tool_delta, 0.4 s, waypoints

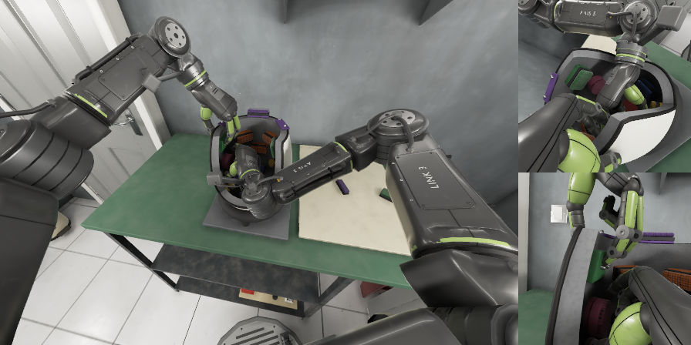R -91 345 427, -53 61 58, 21 -57 80, 38, tips 14 10 124, 14 83 125, 6 43 69, -10 41 60, -21 39 54. L -107 253 429, -12 97 22, -95 -18 26, 27, tips 17 -25 124, 28 -67 126, 3 -66 126, -10 -43 56, -22 -42 51. Base. Camera 501, 0 68 73, 100 0 0

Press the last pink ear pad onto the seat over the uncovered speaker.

R490498491500500500501t501499500i501500500m500500505r500499507l500500503 L500498504499500500485t505447467i494523492m502522490r500501500l501501501 B500500500
